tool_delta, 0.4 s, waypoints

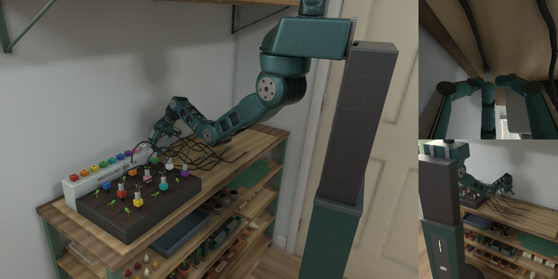R -234 579 1170, -44 82 -37, 25 -28 -92, 17, tips 0 -16 152, 19 11 152, 11 -6 132. Base. Camera 1476, 1 41 91, 100 -3 0

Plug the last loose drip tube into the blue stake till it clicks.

R498497508494504509499t500501500i500500500m500500500 B500500500
